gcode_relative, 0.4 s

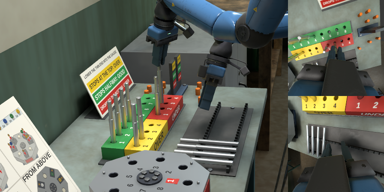R 362 -14 98, 28 35 -89, 22 -93 -29, 34. L 514 -112 208, 23 -14 -96, -53 -84 0, 10. Base. Camera 219 1328 681, 22 -90 -37, -98 -21 -8

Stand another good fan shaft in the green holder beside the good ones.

T1 G91 G1 X-22.8 Y55.7 Z-24.5 A1.8 B13.2 C-7.9 S34.1
T2 G91 G1 X0.0 Y0.0 Z0.0 A0.0 B0.0 C0.0 S7.1
